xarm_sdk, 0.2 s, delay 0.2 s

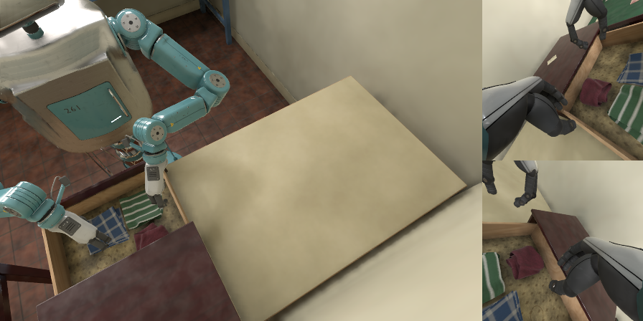R 516 -125 226, 0 0 -100, 89 45 0, 34, tips 15 22 124, 21 72 125, 4 71 125. L 484 85 225, -1 0 -100, -89 45 0, 34, tips 15 -22 124, 21 -71 125, 4 -71 125. Base. Camera 879 178 1005, -42 20 -89, 50 87 -3
right.set_servo_cartesian([516.0, -125.2, 226.1, -179.8, 0.0, 116.6])
right.set_gripper_position(303)
right.move_thumb(15.3, 22.3, 124.1)
right.move_index(21.4, 71.7, 125.2)
right.move_middle(4.3, 71.2, 125.0)
left.set_servo_cartesian([484.1, 85.1, 224.5, 179.7, -0.4, -117.0])
left.set_gripper_position(303)
left.move_thumb(15.2, -22.1, 124.1)
left.move_index(20.9, -71.4, 125.4)
left.move_middle(4.0, -71.3, 125.1)
base.move(0.0, 0.0, 0.0)

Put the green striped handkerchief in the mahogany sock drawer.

right.set_servo_cartesian([542.2, -130.9, 233.0, -179.8, 0.2, 99.9])
right.set_gripper_position(304)
right.move_thumb(15.2, 21.7, 124.3)
right.move_index(21.4, 71.6, 125.2)
right.move_middle(4.4, 70.8, 124.8)
left.set_servo_cartesian([534.3, 125.4, 232.1, 179.8, -0.3, -100.1])
left.set_gripper_position(308)
left.move_thumb(15.0, -21.7, 124.5)
left.move_index(20.8, -71.3, 126.0)
left.move_middle(4.1, -70.7, 125.0)
base.move(0.0, 0.1, 0.0)
